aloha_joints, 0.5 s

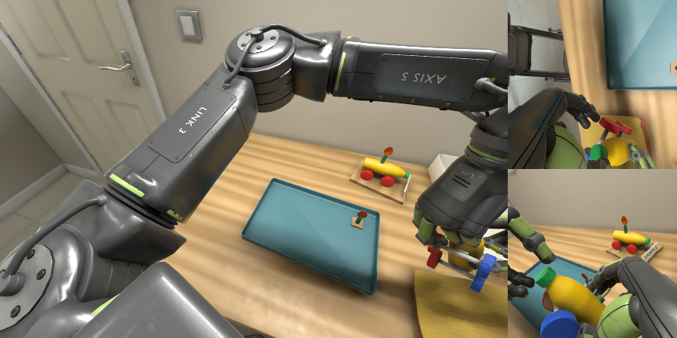R joints 72 61 -73 98 129 -53 5, 461 -151 980, -41 65 -64, 85 52 -2, 34, tips 15 21 124, 24 71 125, 5 70 125, -10 43 56, -22 42 51. L joints 110 5 -92 82 -60 87 34, 430 -96 1045, 32 -52 -79, 67 -46 58, 47, tips 14 -15 123, 25 -77 126, 6 -77 125, -10 -40 63, -22 -40 57. Torso joints 376. Base. Camera 88 47 1349, 57 44 -69, 61 -79 0
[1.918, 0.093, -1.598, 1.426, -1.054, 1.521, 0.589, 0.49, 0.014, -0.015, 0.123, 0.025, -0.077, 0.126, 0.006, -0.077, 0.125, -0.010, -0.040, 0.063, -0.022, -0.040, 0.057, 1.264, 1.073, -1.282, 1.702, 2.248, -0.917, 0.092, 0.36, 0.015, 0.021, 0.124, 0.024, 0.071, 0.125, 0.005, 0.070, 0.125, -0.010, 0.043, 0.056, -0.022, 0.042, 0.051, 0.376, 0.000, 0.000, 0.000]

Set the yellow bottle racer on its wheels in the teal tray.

[1.837, 0.183, -1.581, 1.418, -0.904, 1.359, 0.883, 0.48, 0.014, -0.016, 0.124, 0.023, -0.077, 0.126, 0.006, -0.077, 0.125, -0.010, -0.040, 0.066, -0.021, -0.039, 0.059, 1.263, 1.075, -1.280, 1.703, 2.251, -0.919, 0.091, 0.20, 0.016, 0.050, 0.115, 0.022, 0.057, 0.122, 0.005, 0.057, 0.121, -0.010, 0.042, 0.056, -0.022, 0.042, 0.051, 0.376, 0.000, 0.000, 0.000]
